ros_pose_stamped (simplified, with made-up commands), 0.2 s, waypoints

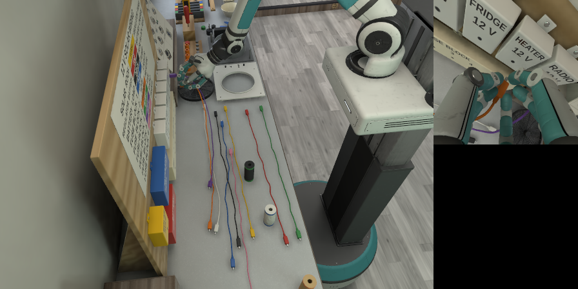R 649 -261 262, 79 1 -62, -18 -95 -24, 22, tips 0 -19 147, 18 -5 147, 11 15 147, -11 16 147, -19 -7 147. Base. Camera 561 767 1059, -1 -65 -76, -100 8 -5
pose: {position: {x: 0.6487, y: -0.2613, z: 0.2617}, orientation: {x: -0.889, y: 0.138, z: -0.431, w: 0.071}}
gripper: {position: 0.0220}
thumb: {thumb_x: 0.0000, thumb_y: -0.0185, thumb_z: 0.1466}
index: {index_x: 0.0182, index_y: -0.0054, index_z: 0.1467}
middle: {middle_x: 0.0114, middle_y: 0.0149, middle_z: 0.1466}
ring: {ring_x: -0.0109, ring_y: 0.0165, ring_z: 0.1468}
little: {little_x: -0.0185, little_y: -0.0069, little_z: 0.1468}
base: {forward: 0.0000, left: 0.0000, turn_left: 0.000}

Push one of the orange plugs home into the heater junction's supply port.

pose: {position: {x: 0.6602, y: -0.2614, z: 0.2612}, orientation: {x: -0.891, y: 0.121, z: -0.431, w: 0.079}}
gripper: {position: 0.0187}
thumb: {thumb_x: 0.0000, thumb_y: -0.0179, thumb_z: 0.1461}
index: {index_x: 0.0177, index_y: -0.0052, index_z: 0.1463}
middle: {middle_x: 0.0114, middle_y: 0.0148, middle_z: 0.1466}
ring: {ring_x: -0.0148, ring_y: 0.0004, ring_z: 0.1416}
little: {little_x: -0.0105, little_y: 0.0091, little_z: 0.1398}
